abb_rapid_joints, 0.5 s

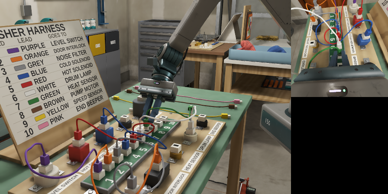R joints 11 34 -6 115 76 47 44, 586 13 78, 37 60 -71, 85 -53 0, 13. Torso joints 524. Base. Camera 672 871 417, -9 -95 -30, -100 9 0
MoveAbsJ [10.6,34.4,-5.7,114.6,76.1,47.1,44.1], vmax, fine, tool0;
g_MoveTo 12.8;
Set_torso [523.9];
Set_base [0.0,0.0,0.0];

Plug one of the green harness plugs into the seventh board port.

MoveAbsJ [11.0,36.2,-5.1,114.6,77.7,46.4,41.7], vmax, fine, tool0;
g_MoveTo 0.0;
Set_base [-0.1,0.0,0.0];
